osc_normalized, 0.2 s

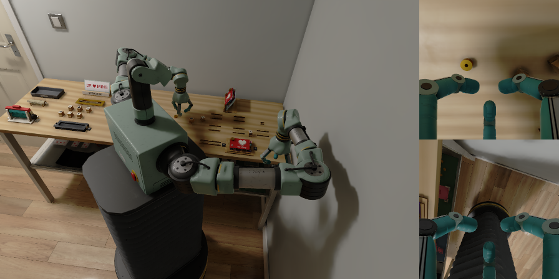R 470 -254 166, 0 0 -100, -84 -54 0, 36, tips 0 -26 133, 23 13 133, -22 13 133. L 404 380 56, 0 -1 -100, 96 -28 0, 30, tips 0 23 133, 20 -12 133, -20 -11 133. Base. Camera -231 -637 990, 47 55 -69, 79 -61 5

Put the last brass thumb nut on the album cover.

[0.000, 0.000, 0.000, 0.000, 0.000, 0.000, 0.50, 0.000, 0.000, 0.000, 0.000, 0.000, 0.000, 0.000, 0.000, 0.000, -0.052, 0.130, -0.077, 0.001, 0.002, 0.354, 0.58, 0.000, 0.000, 0.000, 0.000, 0.000, 0.000, 0.000, 0.000, 0.000, 0.000, 0.000, 0.000]
